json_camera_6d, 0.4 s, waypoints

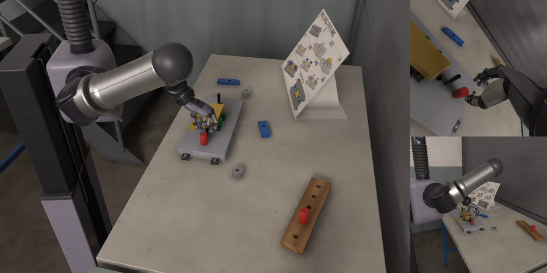R -2 -29 1220, 4 79 61, 97 12 -22, 33, tips 13 16 104, 20 62 105, 5 62 105, -8 34 52. Base. Camera 1700, -4 -79 -61
{"arm": {"position": [-0.002, -0.029, 1.220], "rotation": [0.253, -0.598, 0.761, 0.967, 0.123, -0.225], "gripper": 0.033, "thumb": [0.013, 0.016, 0.104], "index": [0.020, 0.062, 0.105], "middle": [0.005, 0.062, 0.105], "ring": [-0.008, 0.034, 0.052]}, "base": [0.000, 0.000, 0.000]}

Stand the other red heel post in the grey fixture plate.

{"arm": {"position": [0.098, 0.028, 1.100], "rotation": [0.191, -0.607, 0.771, 0.981, 0.084, -0.177], "gripper": 0.033, "thumb": [0.013, 0.016, 0.104], "index": [0.020, 0.063, 0.105], "middle": [0.005, 0.062, 0.105], "ring": [-0.008, 0.034, 0.055]}, "base": [0.000, 0.000, 0.000]}
